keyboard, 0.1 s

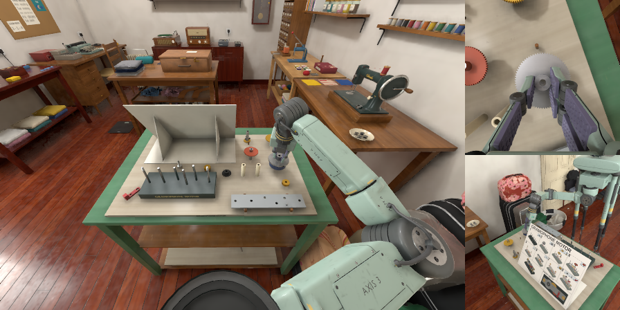R 190 454 502, 12 93 33, 94 0 -35, 20. Camera 1314, 0 67 74, 100 0 0

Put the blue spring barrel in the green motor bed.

> a14 r12 s5 k1 q2 x4
